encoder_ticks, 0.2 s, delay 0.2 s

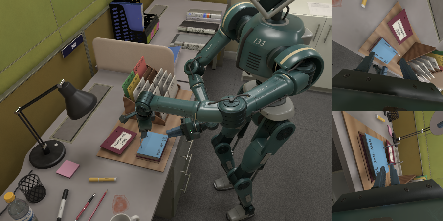R joints 46 2 -108 77 -22 -96 32, 467 10 83, 94 -20 -29, 26 -16 95, 13. L joints 84 20 -94 59 -78 67 -145, 606 76 229, 8 -34 -94, -3 -94 33, 70. Torso joints 468. Base. Camera 703 883 1047, -18 -72 -67, -96 26 -2
2570,2068,818,2930,1799,954,2409,13,3009,2279,984,2721,1156,2812,395,70,468,0,0,2048

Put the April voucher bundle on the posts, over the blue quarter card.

2636,2255,914,3184,1968,1020,2361,13,3010,2278,984,2721,1156,2812,395,70,467,0,0,2048
